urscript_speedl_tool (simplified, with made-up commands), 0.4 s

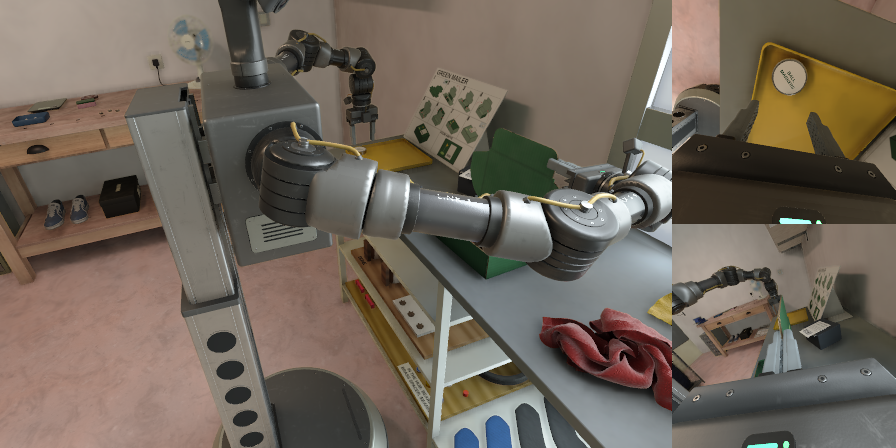R 449 408 846, -38 0 92, 92 11 38, 1. L 61 581 1536, 0 100 -1, 93 1 38, 68. Base. Camera 654, -4 53 85, 100 7 0

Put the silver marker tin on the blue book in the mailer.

right: speedl(in_tool([0.000, 0.000, 0.000, 0.00, 0.00, 0.00]), a=5)
right: rq_move(255)
left: speedl(in_tool([0.067, 0.001, 0.006, -0.01, 0.01, 0.00]), a=5)
left: rq_move(98)
set_base([0.000, 0.000, 0.000])
